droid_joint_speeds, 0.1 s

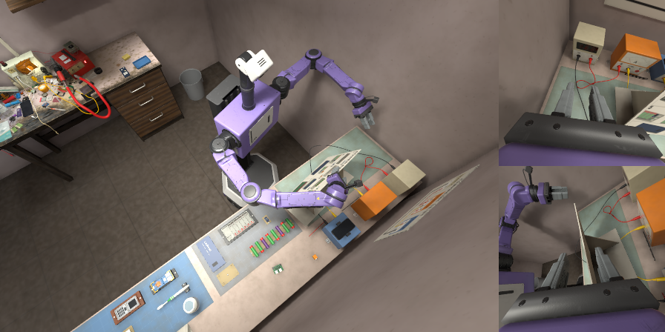R joints 95 24 102 60 106 96 -56, 591 -3 321, -17 79 -59, 86 -18 -48, 50. L joints 84 91 102 116 63 56 5, 566 398 238, 75 -13 -65, -18 -98 0, 30. Torso joints 717. Base. Camera 588 -577 1363, -31 30 -90, 77 63 -5

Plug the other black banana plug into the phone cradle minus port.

[-0.03, 0.82, 0.19, 1.34, 0.04, -0.51, 0.98, 0.47, -0.01, 0.00, -0.01, -0.04, 0.04, -0.03, -0.03, 0.68, 0.000, 0.000, 0.000, 0.00]
